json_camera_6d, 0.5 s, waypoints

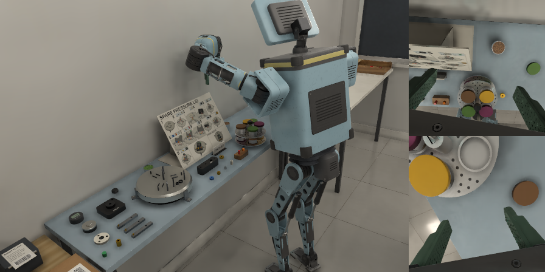R 621 -310 2325, 1 93 37, -63 -28 72, 76. L 62 -318 1955, 7 90 43, 75 -33 57, 110. Base. Camera 895, -7 -90 -43
{"right": {"position": [0.621, -0.310, 2.325], "rotation": [-0.773, 0.241, -0.586, -0.634, -0.283, 0.720], "gripper": 0.076}, "left": {"position": [0.062, -0.318, 1.955], "rotation": [-0.654, -0.285, 0.701, 0.754, -0.326, 0.571], "gripper": 0.110}, "base": [0.000, 0.000, 0.000]}

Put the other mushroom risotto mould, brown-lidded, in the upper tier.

{"right": {"position": [0.568, -0.288, 2.430], "rotation": [-0.773, 0.246, -0.585, -0.634, -0.284, 0.719], "gripper": 0.076}, "left": {"position": [0.062, -0.318, 1.955], "rotation": [-0.654, -0.284, 0.701, 0.754, -0.326, 0.570], "gripper": 0.110}, "base": [0.000, 0.000, 0.000]}
